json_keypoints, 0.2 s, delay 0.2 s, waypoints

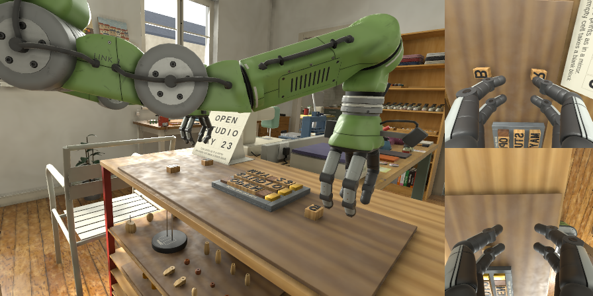R 470 -424 115, 0 1 -100, -99 -11 0, 52, tips 19 -34 147, 18 34 147, -18 34 147, -18 -34 147. L 533 192 117, 0 0 -100, 99 11 0, 43, tips 18 29 147, 18 -30 146, -18 -29 147, -18 29 146. Base. Camera 42 -614 285, 60 78 -20, 80 -60 3
{"right": {"points": [470.0, -424.4, 235.3, 506.1, -420.0, 115.5, 434.9, -427.6, 115.2], "thumb": [18.6, -33.8, 146.8], "index": [18.4, 33.8, 146.8], "middle": [-18.4, 33.7, 146.5], "ring": [-18.4, -33.5, 146.7]}, "left": {"points": [533.4, 192.5, 236.8, 564.8, 195.8, 116.8, 501.9, 189.1, 116.8], "thumb": [18.5, 29.4, 146.6], "index": [18.4, -29.8, 146.5], "middle": [-18.4, -29.2, 146.8], "ring": [-18.4, 29.1, 146.5]}, "base": [0.0, 0.0, 0.000]}

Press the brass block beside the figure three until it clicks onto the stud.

{"right": {"points": [494.3, -391.7, 225.3, 517.8, -389.4, 105.4, 471.4, -394.3, 105.3], "thumb": [18.6, -20.4, 146.8], "index": [18.4, 20.8, 146.8], "middle": [-18.4, 20.8, 146.5], "ring": [-18.4, -20.4, 146.7]}, "left": {"points": [533.4, 193.2, 236.7, 564.8, 196.3, 116.7, 502.0, 189.7, 116.7], "thumb": [18.5, 30.2, 146.5], "index": [18.4, -29.9, 146.4], "middle": [-18.4, -29.5, 146.8], "ring": [-18.4, 29.8, 146.3]}, "base": [-0.3, 0.0, 0.000]}
